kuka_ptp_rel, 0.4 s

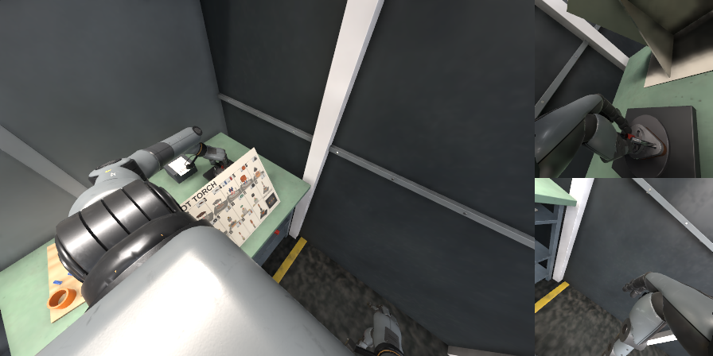R joints -47 16 -28 122 -22 -39 30, 293 -197 834, 1 1 -100, 100 0 1, 96, tips 17 -13 122, 29 106 123, 6 107 125, -18 107 121. L joints -4 64 -3 62 114 -51 -95, 435 627 869, 22 13 -97, -74 67 -8, 1, tips 17 -33 124, 24 -56 125, 6 -44 69, -13 -41 61. Torso joints 799. Base. Head 40 52. Camera 108 49 1547, 48 40 -78, 64 -77 0

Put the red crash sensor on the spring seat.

L: GRIP(4.5)
L: SET_thumb({thumb_x -0.6, thumb_y 6.9, thumb_z 1.5})
L: SET_index({index_x 0.1, index_y -7.0, index_z 1.4})
